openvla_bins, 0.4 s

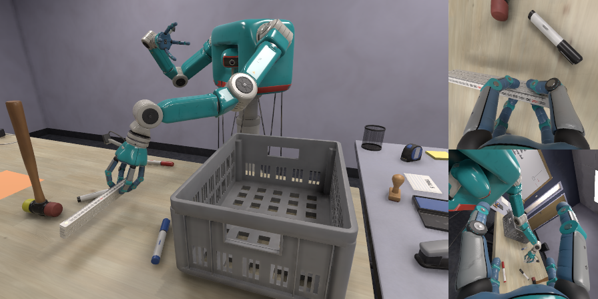R -222 -482 1165, 69 31 -65, -72 18 -67, 126, tips 0 -73 123, 72 0 123, 0 72 123, -72 0 123. L -283 102 710, -38 92 12, -51 -32 80, 21, tips 0 16 122, 17 0 121, 0 -18 123, -19 0 123. Camera 1169, -2 -93 -36

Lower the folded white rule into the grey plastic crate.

128 128 128 128 128 128 255 128 128 128 128 128 128 128 128 128 128 128 128 160 68 99 128 120 124 11 128 128 128 128 128 128 128 128 128 128 128 128
